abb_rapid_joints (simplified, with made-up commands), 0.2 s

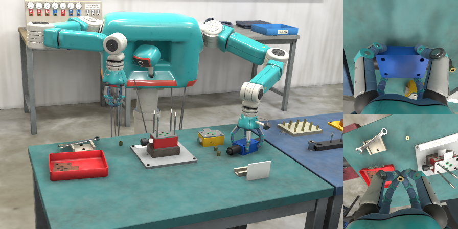R joints 83 54 -70 105 -86 91 -153, 447 -188 195, -1 -1 -100, 76 66 -1, 7, tips 0 -11 123, 11 0 123, 0 10 122, -12 0 123. L joints 56 59 -66 94 77 -79 -150, 468 322 25, -2 1 -100, 96 -27 -2, 76, tips 0 45 123, 45 0 123, 0 -44 123, -44 0 123. Torso joints 471. Base. Camera 1977 -307 707, -92 20 -34, 19 98 5
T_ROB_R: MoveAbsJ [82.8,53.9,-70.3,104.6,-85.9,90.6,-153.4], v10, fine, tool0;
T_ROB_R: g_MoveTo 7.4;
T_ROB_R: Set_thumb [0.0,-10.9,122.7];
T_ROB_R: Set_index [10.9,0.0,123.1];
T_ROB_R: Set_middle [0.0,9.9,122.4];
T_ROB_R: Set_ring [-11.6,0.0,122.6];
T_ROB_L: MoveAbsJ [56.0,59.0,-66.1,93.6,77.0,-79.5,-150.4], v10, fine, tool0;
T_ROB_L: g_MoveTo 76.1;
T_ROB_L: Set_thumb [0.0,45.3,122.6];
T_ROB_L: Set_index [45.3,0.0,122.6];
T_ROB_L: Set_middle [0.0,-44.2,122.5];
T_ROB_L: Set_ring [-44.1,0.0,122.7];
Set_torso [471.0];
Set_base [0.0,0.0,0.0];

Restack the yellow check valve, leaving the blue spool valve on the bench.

T_ROB_R: g_MoveTo 0.0;
T_ROB_R: Set_thumb [0.0,1.2,115.7];
T_ROB_R: Set_index [-9.1,-3.0,111.1];
T_ROB_R: Set_middle [0.0,-7.1,111.4];
T_ROB_R: Set_ring [7.4,-3.0,110.6];
T_ROB_L: MoveAbsJ [56.0,58.9,-66.1,93.5,76.9,-79.4,-150.4], v10, fine, tool0;
T_ROB_L: g_MoveTo 79.2;
T_ROB_L: Set_thumb [0.0,48.0,122.6];
T_ROB_L: Set_index [47.8,0.0,122.7];
T_ROB_L: Set_middle [0.0,-46.6,122.7];
T_ROB_L: Set_ring [-46.5,0.0,122.8];
